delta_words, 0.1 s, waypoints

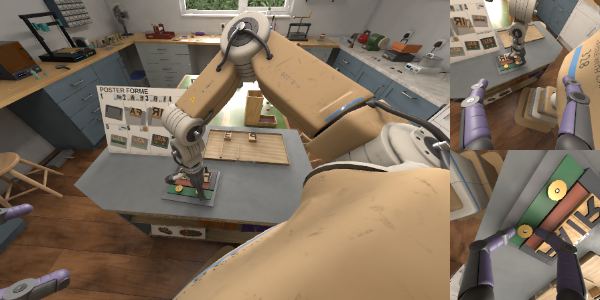R -94 509 271, 0 100 0, -40 0 92, 34, tips 0 -25 145, 0 25 147. L -226 199 42, 49 63 61, 84 -16 -51, 126, tips 0 75 146, 0 -74 147. Base. Head -42 47. Camera 546, 0 73 68, 100 0 0

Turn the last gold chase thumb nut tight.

R right 0 ccw 6 close 1t500501500i500500500 L right 0 tipaway 0 B500500500 E501500
